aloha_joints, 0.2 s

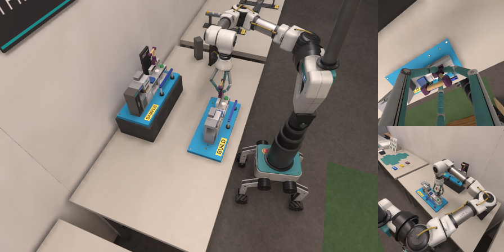R joints 100 34 -79 108 -82 99 59, 445 -35 166, 1 4 -100, -96 -28 -2, 14, tips 0 -14 199, 10 6 198, -12 7 199. Torso joints 279. Base. Camera 454 907 1084, 11 -59 -80, -99 -14 -3
[1.754, 0.588, -1.378, 1.885, -1.429, 1.735, 1.034, 0.08, 0.000, -0.014, 0.199, 0.010, 0.006, 0.198, -0.012, 0.007, 0.199, 0.279, 0.000, 0.000, 0.000]

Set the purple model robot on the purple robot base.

[1.738, 0.595, -1.380, 1.888, -1.434, 1.725, 0.999, 0.00, 0.000, -0.006, 0.196, 0.004, 0.002, 0.196, -0.002, -0.002, 0.195, 0.279, 0.000, 0.000, 0.000]
